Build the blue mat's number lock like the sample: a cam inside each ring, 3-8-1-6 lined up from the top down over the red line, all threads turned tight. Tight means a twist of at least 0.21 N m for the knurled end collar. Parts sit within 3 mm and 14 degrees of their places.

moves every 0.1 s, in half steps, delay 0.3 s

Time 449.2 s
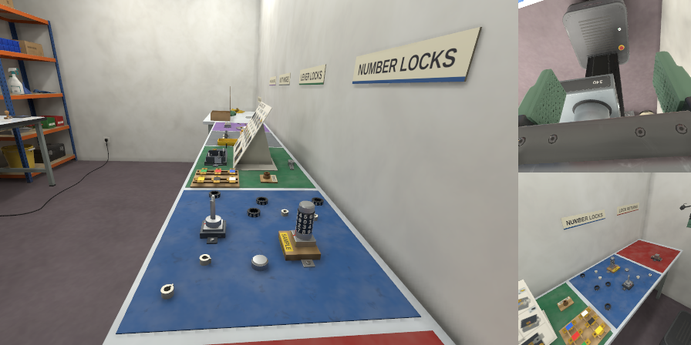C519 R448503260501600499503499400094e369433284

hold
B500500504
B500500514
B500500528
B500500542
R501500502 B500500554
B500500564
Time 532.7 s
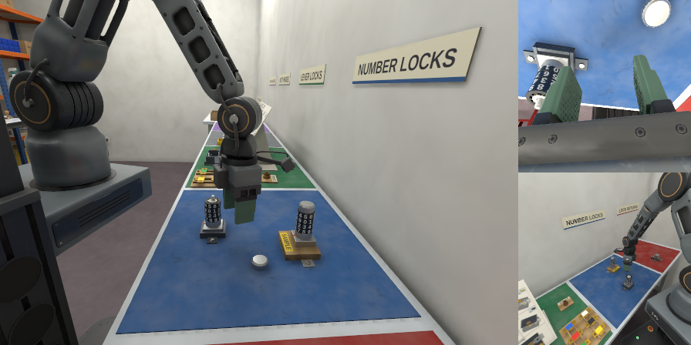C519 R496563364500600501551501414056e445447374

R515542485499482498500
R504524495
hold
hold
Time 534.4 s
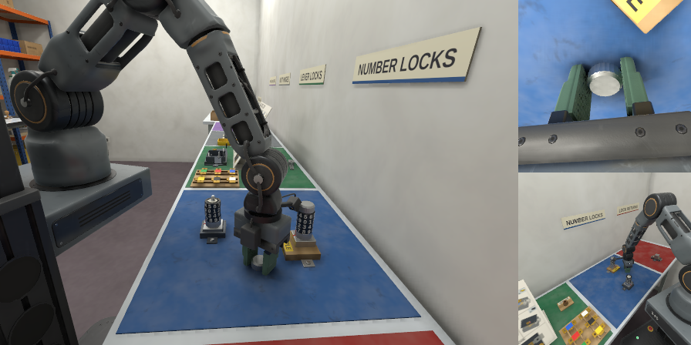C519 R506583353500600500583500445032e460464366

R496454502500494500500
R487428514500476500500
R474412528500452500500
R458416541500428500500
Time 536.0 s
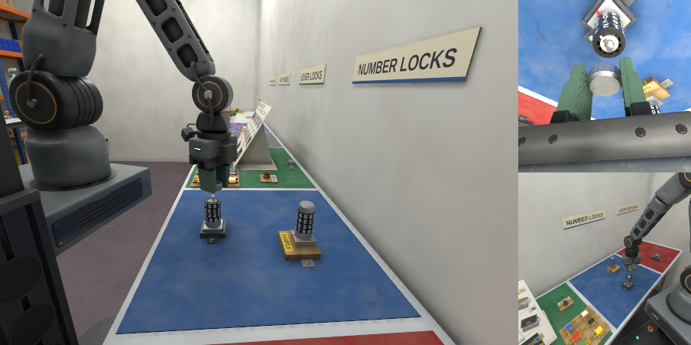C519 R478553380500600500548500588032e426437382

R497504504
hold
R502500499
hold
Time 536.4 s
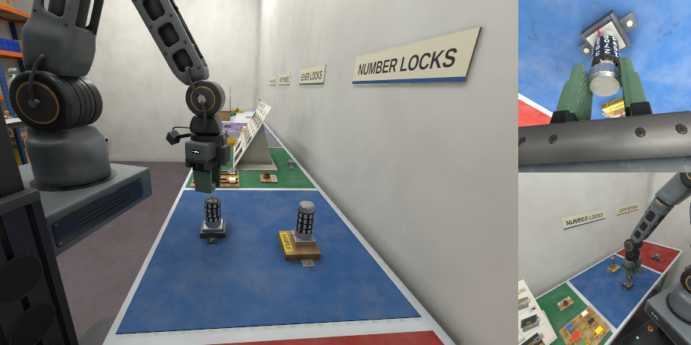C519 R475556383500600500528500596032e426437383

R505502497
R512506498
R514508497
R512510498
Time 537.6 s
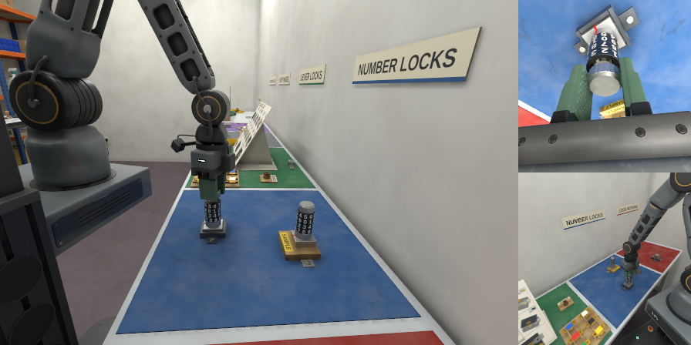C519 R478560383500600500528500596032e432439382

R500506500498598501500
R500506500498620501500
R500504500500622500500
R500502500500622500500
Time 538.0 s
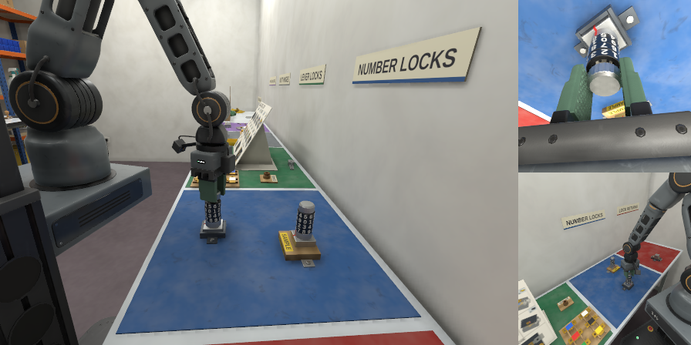C519 R478561382500600500540500592032e433440382

R500502500498622501500
R500502500498622501500
R500502500498622501500
R500502500498622501500
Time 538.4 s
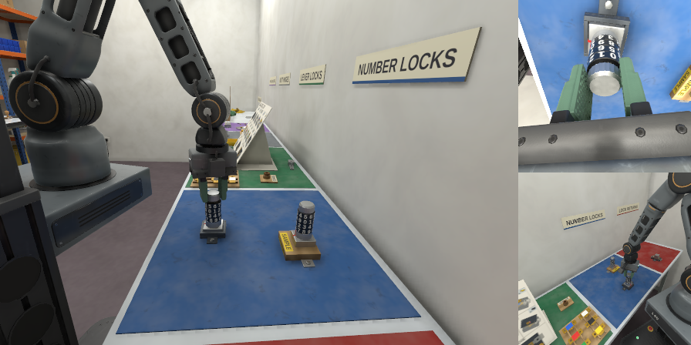C519 R478561383500600500596500528031e433440382

R498502501500622500500
R498502501500622500500
R498502501500622500500
R498504501498622501500
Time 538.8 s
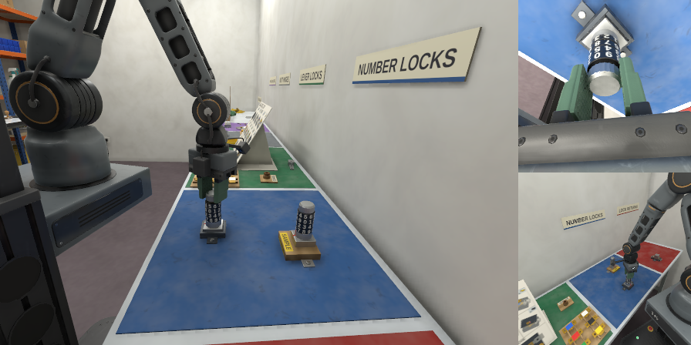C519 R478561383500600500583500444031e433440383

R498504501498624501500
R498502501500622500500
R498502501500622500500
R498502501501624502500
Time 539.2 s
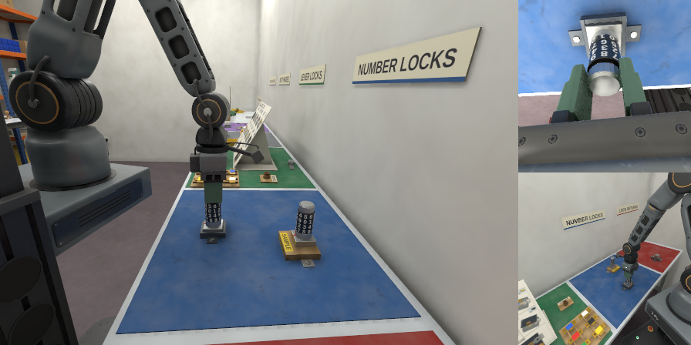C519 R478561382500600500509500400031e433440383

R498502501501622502500
R498502501500624500500
R499502503498622501500
R499502503499622503500
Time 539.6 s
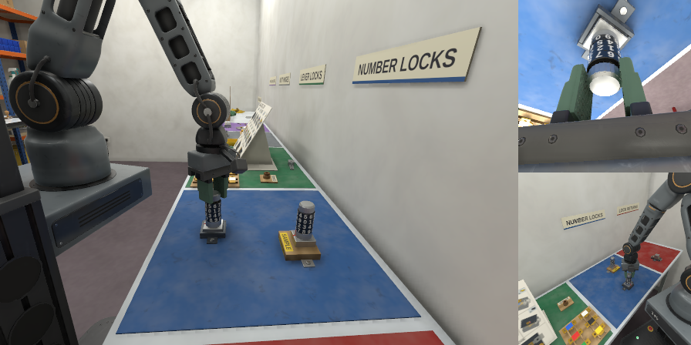C519 R478561382500600500429500430031e433440383

R500504500501622502500
R500504500500624500500
R501502502498624501500
R501502502498622501500
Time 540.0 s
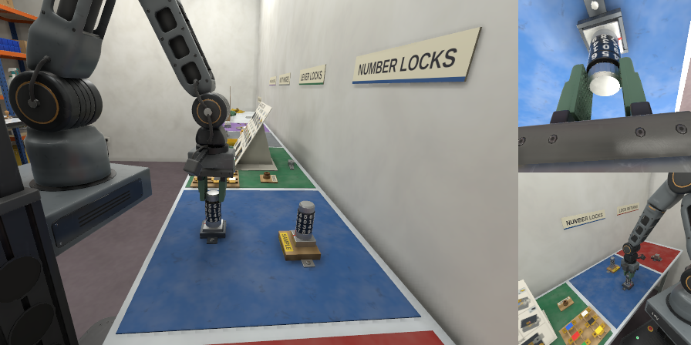C519 R478561383500600500401500511031e433440383

R501504502500614500512
R500504500500578500500
R500504500500536500500
hold
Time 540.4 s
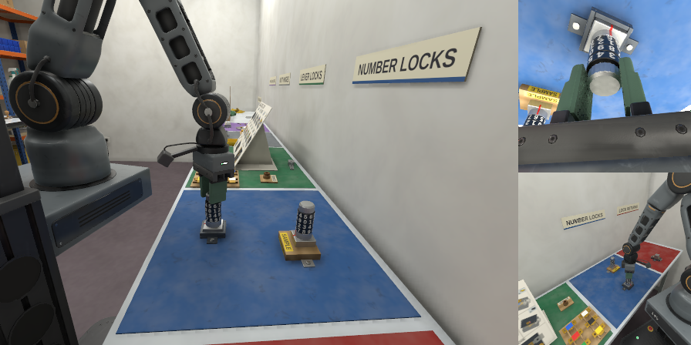C519 R478561382500600500446500584031e433440383

R501502502500502500500
hold
R500500500
hold
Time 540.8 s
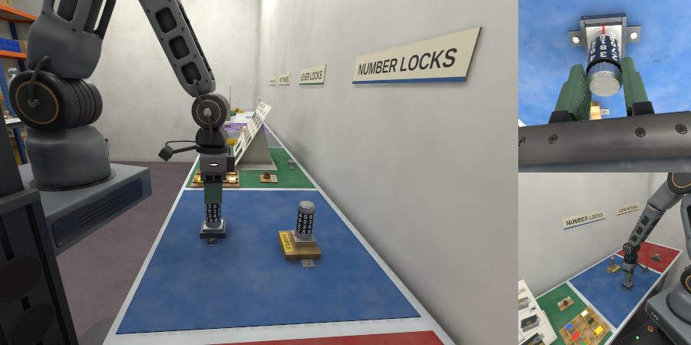C519 R478562382500600500479500598038e433440383

hold
hold
R500500500500450500500
R500500500500400500500
R500498500500378500500
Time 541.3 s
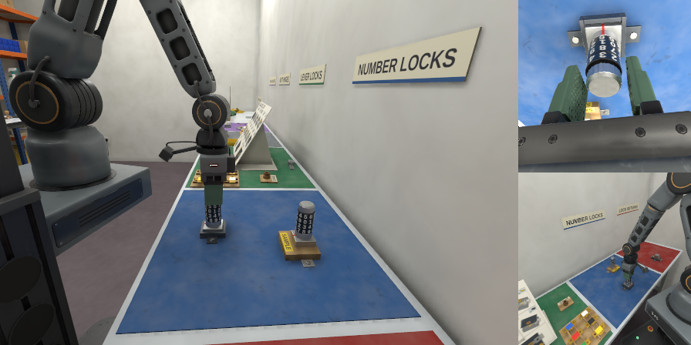C519 R478562383500600500479500598043e434440383

R500498500501378502500
R500500500503378501500
R500500500502376499500
R498500501502376499500
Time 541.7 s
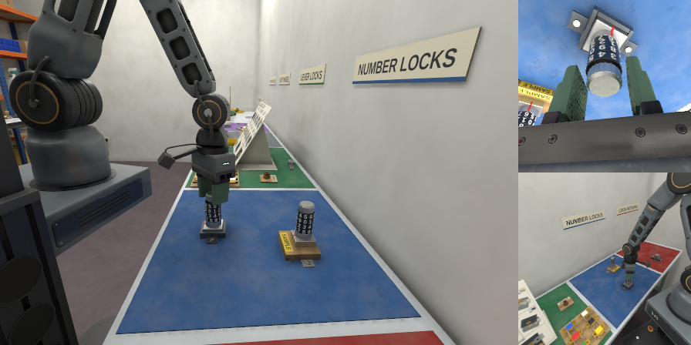C519 R478562383500600500423500564043e434440383

R498498501500376500500
R500500500500378500500
R502500499500378500500
R500500500502376499500
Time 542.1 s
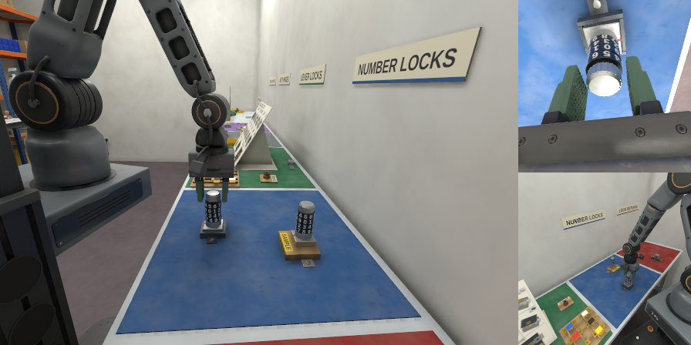C519 R478562383500600500402500480043e433440383

R500500500502376499500
R500500500500376500500
R500500500500378500500
R500498500500378500500
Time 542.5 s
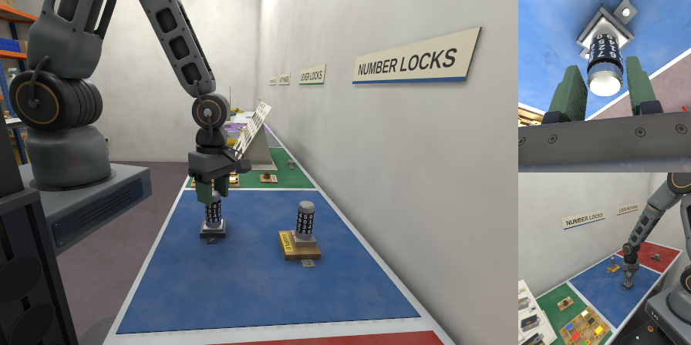C519 R478562383500600500454500411043e433440383

R500498500500378500500
R500500500500376500500
R500500500501376502500
R500500500501376502500
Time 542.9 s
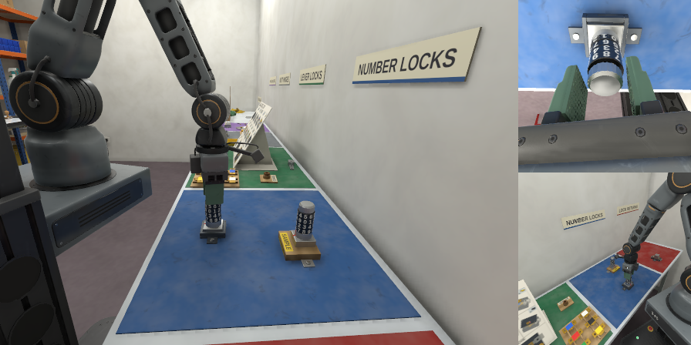C519 R478561383500600500540500408043e433440383

R500498500502376499500
R500500500502376499500
R500500500502378499500
R500500500500378500500
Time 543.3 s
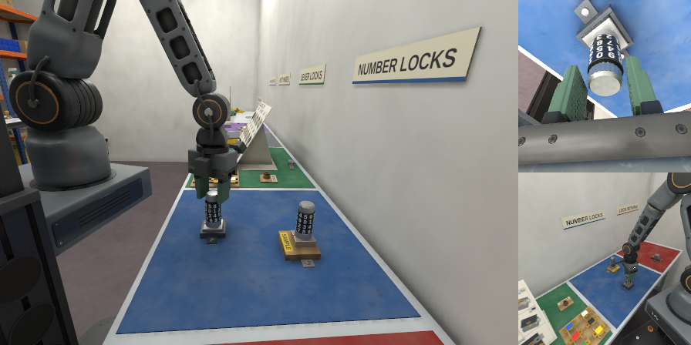C519 R478561383500600500597500474043e433440383

R500498500500376500500
R500498500502376499500
R500500500502384499460
R500500500500422500460
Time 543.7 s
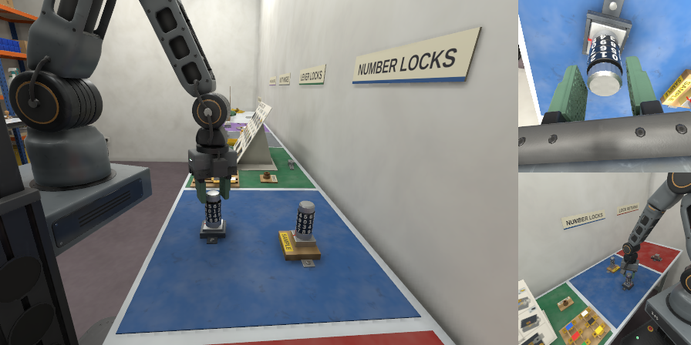C519 R478561383500600500581500559043e433440383

R500500500500466500460
R500500500500490500460
R500500500500498500467
hold
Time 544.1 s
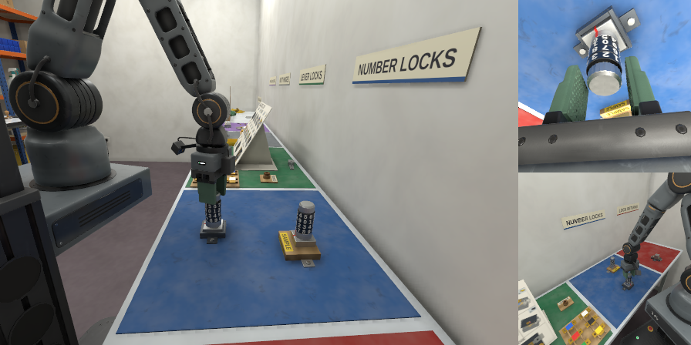C519 R478561383500600500528500596042e433440383

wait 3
R500500500500550500500
R500500500500600500500
R500500500498622501500
R500500500498622501500
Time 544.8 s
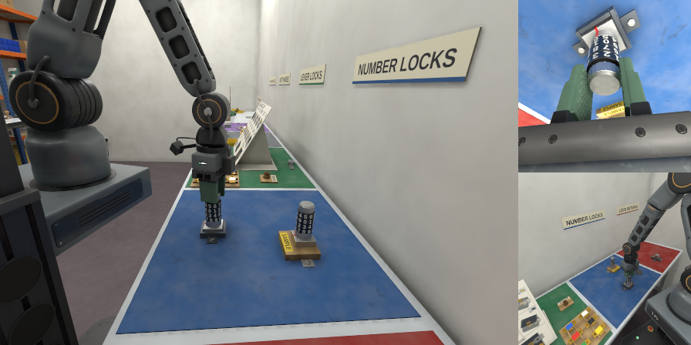C519 R478561383500600500524500597031e433440383

R500500500498624501500
R500500500498624501500
R500500500498624501500
R500500500498622501500
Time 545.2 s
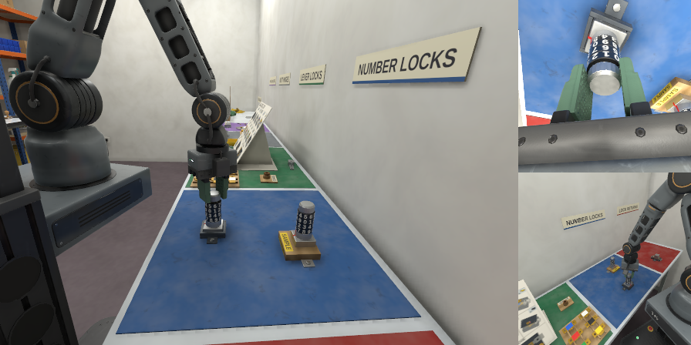C519 R478561383500600500586500552031e433440382

R498500501499624503500
R498500501499624503500
R498502501499624503500
R498502501501624502500
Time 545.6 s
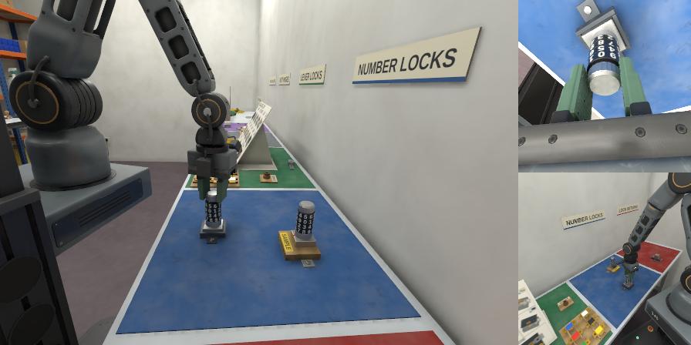C519 R478561383501600500594499466031e433440383

R498502501501624502500
R498500501501624502500
R498500501501622502500
R498500501501624502500
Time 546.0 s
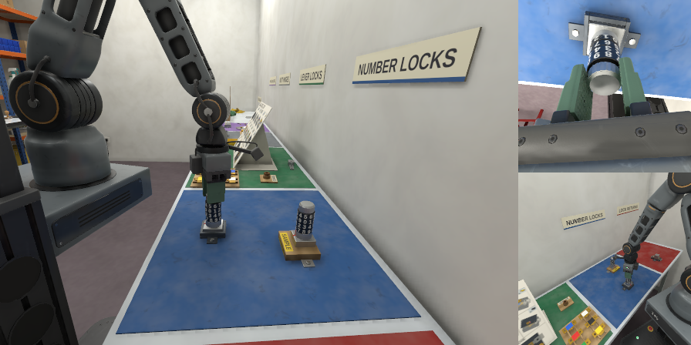C519 R478561383501600500543499410031e433440383

R498500501501624502500
R498500501501624502500
R498500501501624502500
R498502501500624500500
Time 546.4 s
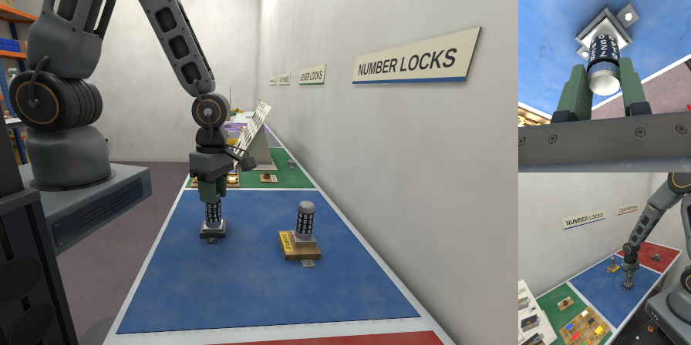C519 R478561382501600500457500410031e433440383

R499502503500624500500
R501502502501622502500
R500502500501622502500
R500502500500624500500
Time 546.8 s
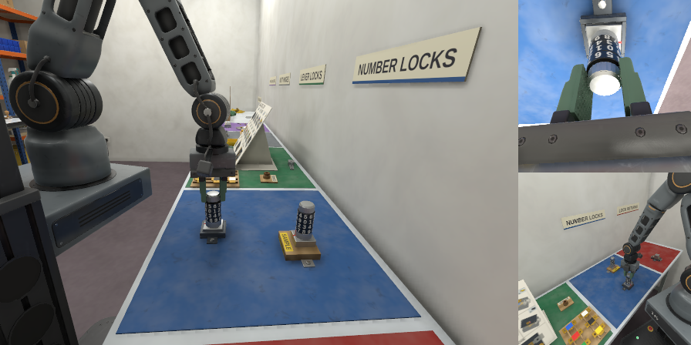C519 R478561382501600500401500489031e433440383

R499502503498624501500
R501502502498616501512
R500502500500578500500
R500502500501536502500
